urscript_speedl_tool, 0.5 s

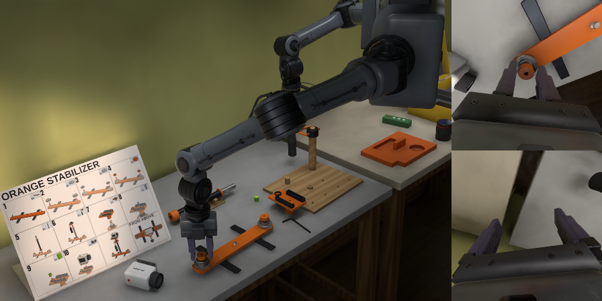R 190 945 2053, 0 100 0, -30 0 -96, 94. L -126 995 1332, 0 100 0, 100 0 0, 36. Base. Camera 1049, -3 46 89, 100 6 0

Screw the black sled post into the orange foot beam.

speedl(in_tool([0.000, 0.000, 0.000, 0.00, 0.00, 0.00]), a=5) # right
rq_move(0) # right
speedl(in_tool([0.163, -0.004, -0.046, 0.26, -0.11, -1.20]), a=5) # left
rq_move(156) # left
set_base([0.000, 0.000, 0.000])
